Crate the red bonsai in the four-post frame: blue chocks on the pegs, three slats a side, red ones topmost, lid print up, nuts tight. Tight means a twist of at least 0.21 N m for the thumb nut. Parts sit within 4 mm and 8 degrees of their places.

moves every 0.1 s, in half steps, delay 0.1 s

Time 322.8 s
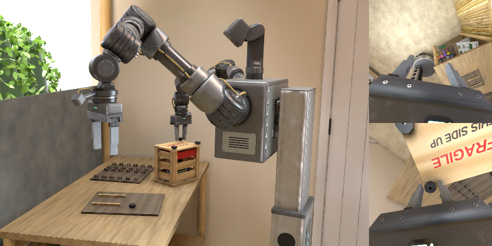C509 R497609797500600500439500420038e554519786 L450565524501600500438501578080e463480584

R500500500500380500500
R500500500500382500500e500500500
R500500500500380500500e503504501
R500500500500382500500
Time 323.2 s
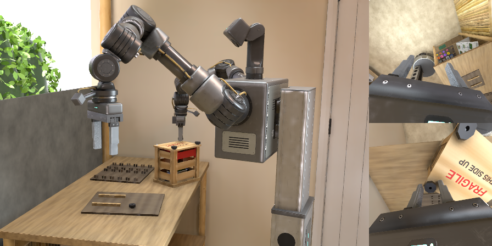C509 R497609797500600500518500402038e554519786 L450565524501600500438501578080e463480584

R500500500500398500462e503506503
R500498500500474500500
R503500501500558500500
R501500502500608500500
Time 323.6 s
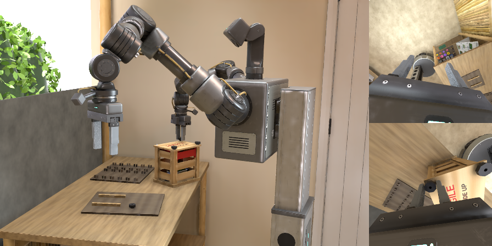C509 R497609797500600500557500418026e554521787 L450565524501600500438501578080e462479584

R500500500500618500500
R500500500500620500500
R500500500500612500500e500502500
R502500499500572500500
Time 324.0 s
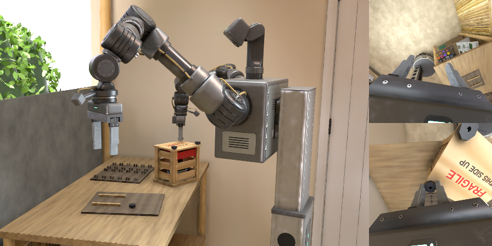C509 R497609797500600500489500401026e555524788 L450565524501600500438501578080e462479584

R502500499500528500500
hold
hold
R500500500500546500500
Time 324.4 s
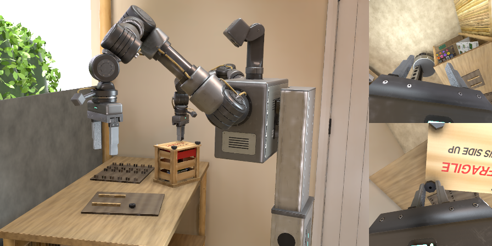C509 R497609798500600500458500409026e555523788 L450565524501600500438501578080e463480584

R500500500500590500500e500500500
R500500500500614500500e502496499
R500500500500616500500
R499500498500618500500e500500500
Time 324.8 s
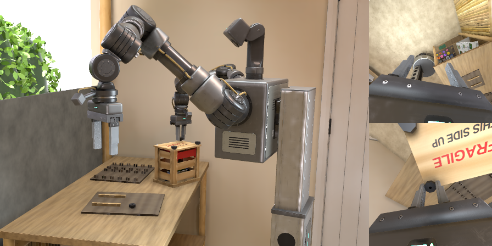C509 R497610798500600500415500448026e555524788 L450565524501600500438500578080e463480584

R499500498500618500500
R499500498500616500500e500498500
R499500498500616500500e499494498
R499500498500616500500
